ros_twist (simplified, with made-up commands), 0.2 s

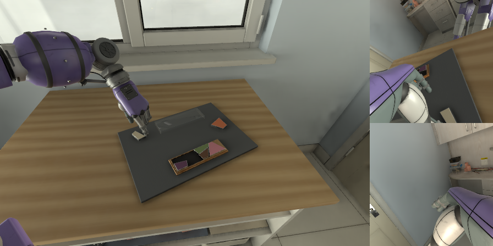R 353 -408 436, 74 -30 -60, -38 -92 0, 96, tips 15 -12 123, 21 106 124, 4 106 125, -13 107 122. L 428 403 72, 10 3 -99, 16 99 5, 42, tips 15 -7 125, 15 -86 126, 6 -44 74, -10 -40 66. Base. Head 35 42. Camera 182 48 452, 61 43 -67, 58 -82 0

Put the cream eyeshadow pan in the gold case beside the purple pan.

right_twist: {linear: {x: 0.000, y: 0.000, z: 0.000}, angular: {x: 0.00, y: 0.00, z: 0.00}}
right_gripper: {position: 0.096}
right_thumb: {thumb_x: 0.000, thumb_y: 0.000, thumb_z: 0.000}
right_index: {index_x: 0.000, index_y: 0.000, index_z: 0.000}
right_middle: {middle_x: 0.000, middle_y: 0.000, middle_z: 0.000}
right_ring: {ring_x: 0.000, ring_y: 0.000, ring_z: 0.000}
left_twist: {linear: {x: 0.010, y: 0.074, z: -0.063}, angular: {x: -0.20, y: 0.35, z: 0.14}}
left_gripper: {position: 0.042}
left_thumb: {thumb_x: 0.000, thumb_y: 0.000, thumb_z: 0.000}
left_index: {index_x: 0.000, index_y: 0.000, index_z: 0.000}
left_middle: {middle_x: 0.000, middle_y: 0.000, middle_z: 0.000}
left_ring: {ring_x: 0.000, ring_y: 0.000, ring_z: 0.000}
cmd_vel: {linear: {x: 0.000, y: 0.000}, angular: {z: 0.00}}
head: {pan: 0.00, tilt: 0.00}
